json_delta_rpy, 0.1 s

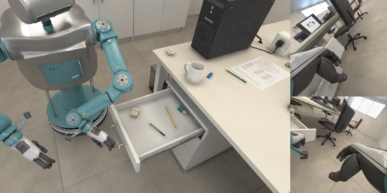R 597 -156 633, -2 32 -95, 95 29 8, 53, tips 15 13 124, 21 81 125, 4 81 125. L 589 81 515, 17 17 -97, -68 -69 -24, 40, tips 15 -19 124, 21 -74 125, 4 -74 125. Camera 1043 30 1367, -59 34 -73, 44 90 6

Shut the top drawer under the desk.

{"left": {"position": {"x": -3.4, "y": -0.6, "z": -6.5}, "rotation": {"roll": 1.2, "pitch": 0.0, "yaw": -0.5}}}
